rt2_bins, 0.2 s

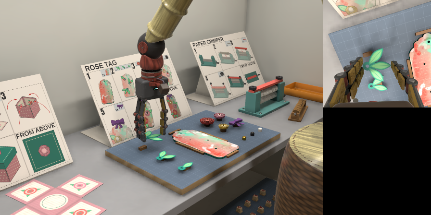R 620 117 86, 1 1 -100, -20 -98 -1, 66. Camera -247 859 582, 70 -63 -34, -67 -74 -1

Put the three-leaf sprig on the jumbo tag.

0 106 111 129 128 129 60 131
